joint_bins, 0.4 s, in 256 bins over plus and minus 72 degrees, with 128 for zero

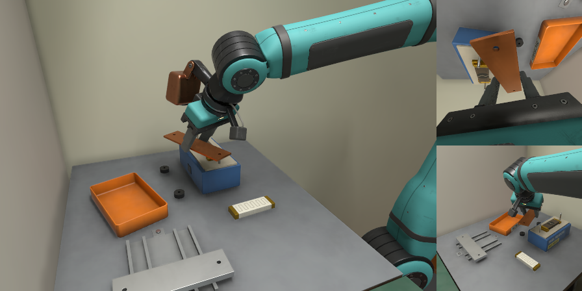R joints -13 -17 120 -30 58 61, 564 21 136, 44 -33 -84, 59 81 -1, 44. Camera 436 609 402, 12 -90 -42, -99 -13 0

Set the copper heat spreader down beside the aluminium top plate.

120 131 132 159 103 63 84
